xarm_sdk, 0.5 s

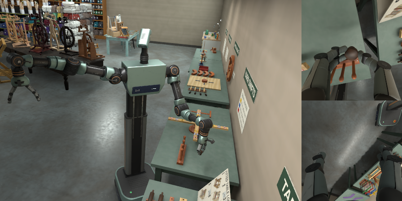R 268 -811 595, -1 0 -100, 0 100 0, 126, tips 0 -75 146, 12 74 147, -12 74 147. L 554 286 167, 0 0 -100, 55 -83 0, 24, tips 0 22 145, 12 -18 146, -12 -19 146. Base. Camera 1576 -566 1170, -83 35 -43, 36 93 5
right.set_servo_cartesian([268.2, -811.3, 594.8, 180.0, -0.3, -180.0])
right.set_gripper_position(850)
right.move_thumb(0.0, -74.9, 145.6)
right.move_index(11.5, 73.6, 146.7)
right.move_middle(-11.5, 73.6, 146.7)
left.set_servo_cartesian([553.6, 285.8, 166.6, -179.9, 0.2, 33.4])
left.set_gripper_position(160)
left.move_thumb(0.0, 21.9, 144.8)
left.move_index(11.5, -18.3, 146.0)
left.move_middle(-11.5, -19.5, 146.4)
base.move(0.0, 0.0, 0.0)

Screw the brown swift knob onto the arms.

right.set_servo_cartesian([259.7, -811.1, 596.3, 180.0, 0.0, -180.0])
left.set_servo_cartesian([547.8, 285.8, 169.5, -180.1, -0.1, 33.4])
left.set_gripper_position(57)
left.move_thumb(0.0, 2.4, 137.4)
left.move_index(11.5, -4.3, 140.3)
left.move_middle(-11.5, -3.4, 140.4)
base.move(-106.5, -43.1, 13.1)
